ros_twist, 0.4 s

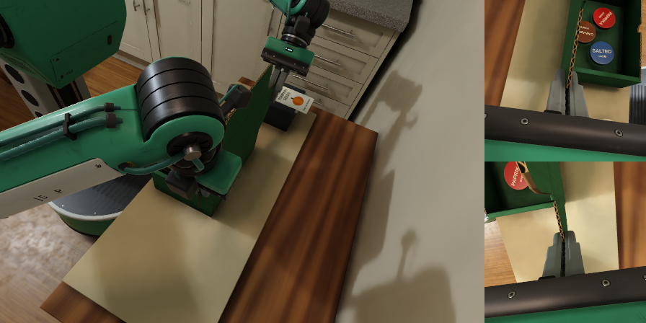R 648 -260 198, 0 21 -98, 100 -1 0, 2. L 650 50 169, 0 -68 -73, -100 0 0, 2. Base. Camera 759 -458 578, -17 58 -80, 89 43 13

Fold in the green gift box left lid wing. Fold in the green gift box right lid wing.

right_twist: {linear: {x: -0.026, y: 0.005, z: 0.000}, angular: {x: 0.00, y: -0.01, z: -0.59}}
right_gripper: {position: 0.000}
left_twist: {linear: {x: -0.025, y: -0.003, z: -0.001}, angular: {x: 0.01, y: -0.02, z: 0.58}}
left_gripper: {position: 0.000}
cmd_vel: {linear: {x: 0.000, y: 0.000}, angular: {z: 0.000}}
